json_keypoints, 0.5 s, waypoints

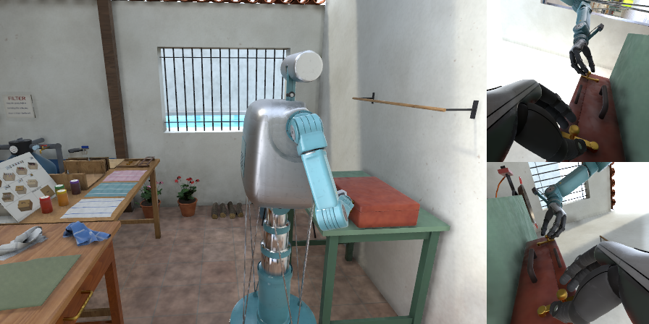R 359 56 95, 60 45 -66, 0 83 56, 28, tips 15 25 124, 21 68 125, 4 68 126. L 361 332 95, 60 -45 -66, 0 83 -56, 28, tips 15 -26 124, 21 -68 126, 4 -69 125. Base. Camera -255 -1202 682, 8 96 -27, 100 -8 0
{"right": {"points": [287.4, 2.1, 174.2, 359.3, 36.6, 81.4, 359.2, 76.0, 108.1], "thumb": [15.0, 25.4, 124.2], "index": [21.3, 68.0, 125.2], "middle": [4.2, 67.9, 125.7]}, "left": {"points": [288.5, 385.3, 174.0, 360.9, 351.6, 81.3, 361.0, 312.1, 108.0], "thumb": [15.3, -25.9, 124.4], "index": [21.3, -68.4, 125.6], "middle": [4.3, -68.7, 124.9]}, "base": [0.0, 0.0, 0.000]}

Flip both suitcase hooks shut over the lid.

{"right": {"points": [223.0, -19.7, 207.3, 295.1, 14.8, 114.7, 294.9, 54.1, 141.3], "thumb": [14.9, 25.7, 124.3], "index": [21.2, 68.1, 125.2], "middle": [4.3, 67.9, 125.7]}, "left": {"points": [224.9, 408.4, 206.0, 296.9, 373.5, 113.3, 296.6, 333.8, 140.6], "thumb": [15.5, -25.6, 124.5], "index": [20.6, -68.1, 125.6], "middle": [4.3, -68.6, 124.9]}}
